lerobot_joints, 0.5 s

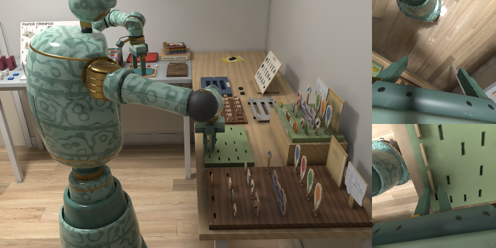R joints 91 52 -105 112 -128 87 -28, 436 -239 28, 0 0 -100, 91 -42 0, 18. L joints 113 61 -90 141 -113 113 -137, 320 222 220, 0 0 -100, 0 100 0, 110. Torso joints 306. Base. Camera -122 -1271 748, 36 81 -47, 91 -42 -2
{"right_j1.pos": 90.5, "right_j2.pos": 51.7, "right_j3.pos": -104.6, "right_j4.pos": 111.9, "right_j5.pos": -128.1, "right_j6.pos": 86.6, "right_j7.pos": -27.6, "right_grip.pos": 16, "left_j1.pos": 112.6, "left_j2.pos": 61.0, "left_j3.pos": -89.6, "left_j4.pos": 141.2, "left_j5.pos": -112.9, "left_j6.pos": 113.3, "left_j7.pos": -136.7, "left_grip.pos": 100, "t1.pos": 305.8, "forward.pos": 0.0, "left.pos": 0.0, "turn_left.pos": 0.0}

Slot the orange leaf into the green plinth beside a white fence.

{"right_j1.pos": 93.0, "right_j2.pos": 73.4, "right_j3.pos": -106.7, "right_j4.pos": 120.7, "right_j5.pos": -128.0, "right_j6.pos": 85.9, "right_j7.pos": -40.6, "right_grip.pos": 19, "left_j1.pos": 112.6, "left_j2.pos": 61.0, "left_j3.pos": -89.6, "left_j4.pos": 141.2, "left_j5.pos": -112.9, "left_j6.pos": 113.3, "left_j7.pos": -136.7, "left_grip.pos": 100, "t1.pos": 305.9, "forward.pos": -0.1, "left.pos": 0.0, "turn_left.pos": 0.0}
